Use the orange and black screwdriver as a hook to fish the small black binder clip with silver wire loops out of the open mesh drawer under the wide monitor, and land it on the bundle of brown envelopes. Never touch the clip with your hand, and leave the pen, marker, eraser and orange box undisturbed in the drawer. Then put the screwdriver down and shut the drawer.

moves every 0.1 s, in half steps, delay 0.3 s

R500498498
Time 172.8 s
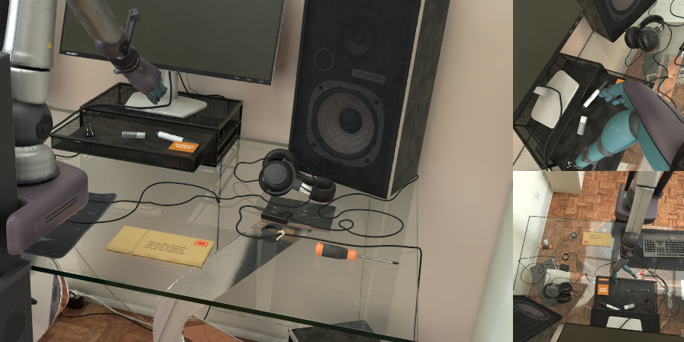C523 R432629691465552578591539514096t515488623i521606624m504606625r487607622l472604602e403532585

hold
Ri501500500r500489501l500498501
Ri502500500m501500500r500458494l502476507
Rm502500500r502436467l506446496
Rm502500500r503447447l507438468
Ri501500500r502475452l504460454
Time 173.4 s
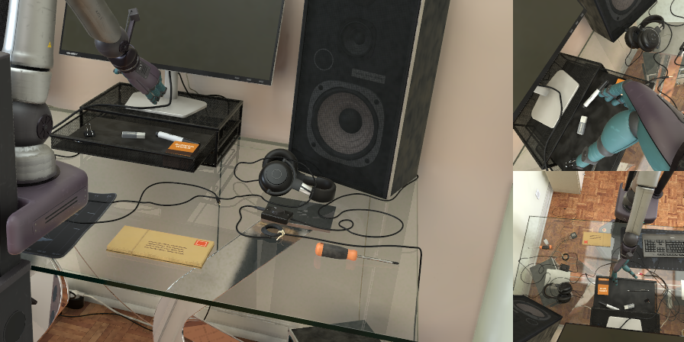C523 R432629691465553578591539514096t515488623i522605624m504606625r487601622l472603603e403532585

hold
Rl501500485
Rt500501500i500499500m500499500r500500497l501500494
R507504493498502498500t500512501i500485501m500488500l501500496
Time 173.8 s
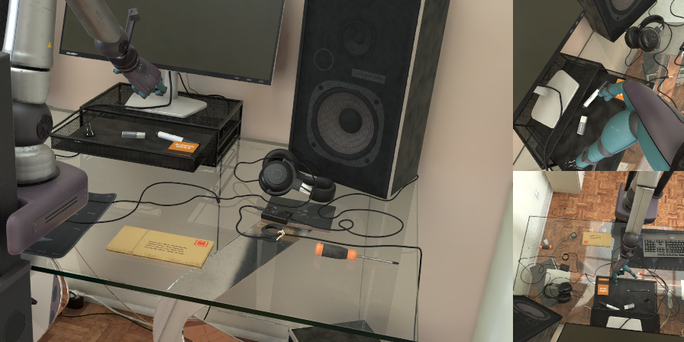C523 R432629691465553578591539514096t515488623i523605624m506606625r490540571l478538570e403532585

R517506490493506495500
R524510487487510492500t500514501i500487500m500488500
R528508484485514490500t500512500i500489500m500488500
R530508484485514490500t500513500i500490500m500488500
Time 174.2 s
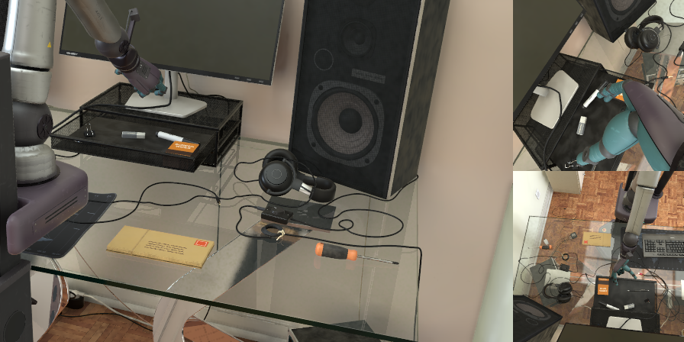C523 R433629691466553578591539514090t515494624i524597626m506600625r490540566l479539560e402532585

R534504483484516488500t500506500i500495500m500489500
R536506483484516488500t500505500i500496500m500495500
R549512477478522483500t500503500
R570520466467532476500t501518498i499490499m500493498r500501498l500500498e388554580
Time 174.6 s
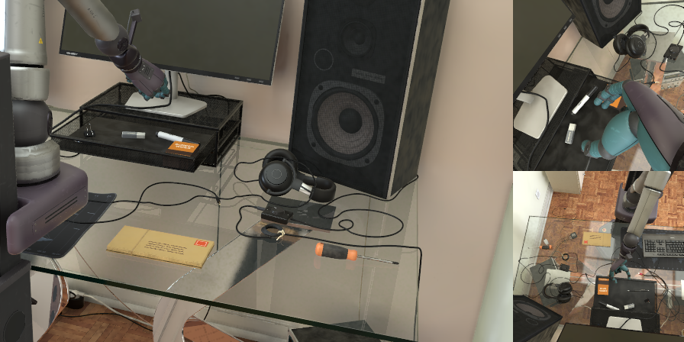C523 R437631688474561575594535504059t515509624i524582625m506585625r490540566l479539560e393533589

R593526455460540473500t500505500i500497500m500496500r500501500l500500499e382578602
R608530447458546471500t500498500i500501500m501500500r500500501l501500500e402592614
R619536438463548477500m500503501l500500501e437594615
R628542429470550486500e479588612
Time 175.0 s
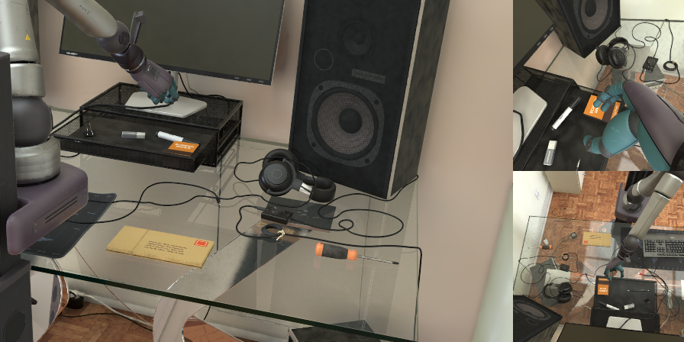C523 R446635684489573567596525488043t515519624i523576625m506579625r490540565l479539559e378537598

R635548420479552493500m500501500e516580607
R638550415483552496500e545572599
R636550413488550498500e565566592
R633548412490548499500e580564584
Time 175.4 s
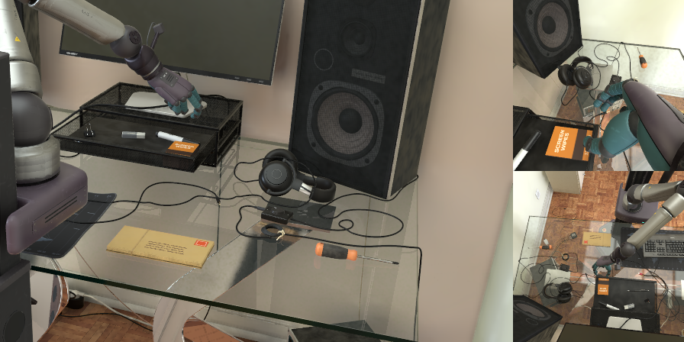C523 R466641674514585551591509459051t515513624i523580625m506580625r490540566l478539560e366551615

R633544408492548501500e591562575
R633542406494548503500
R632538402497548504500
R632534400499548504500
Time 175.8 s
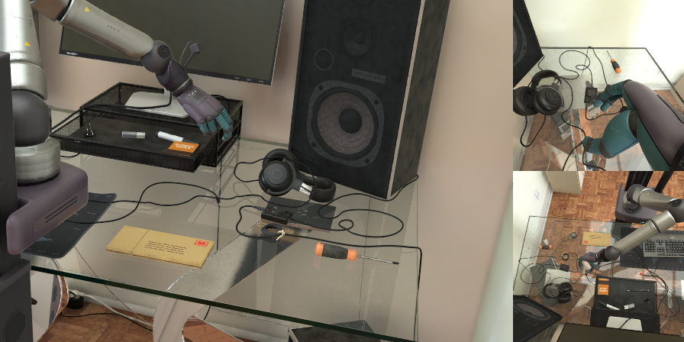C523 R489649661528588539576504435052t515513624i523580625m506580625r490540566l478539560e375562631

R631532396499548504500
R629534396499548504500
R621536397497546504500
R612538400495544505500
